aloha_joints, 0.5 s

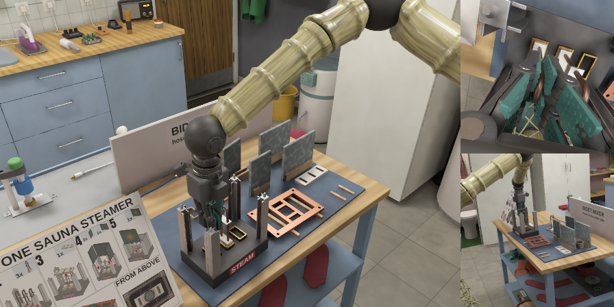R joints 118 4 57 92 120 62 79, 703 174 154, 0 0 -100, -13 -99 0, 5. Torso joints 520. Camera 221 668 788, 54 -64 -54, -77 -64 -2
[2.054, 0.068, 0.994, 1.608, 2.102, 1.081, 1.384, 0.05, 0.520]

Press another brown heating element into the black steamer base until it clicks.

[2.030, 0.063, 0.984, 1.601, 2.092, 1.063, 1.383, 0.00, 0.520]
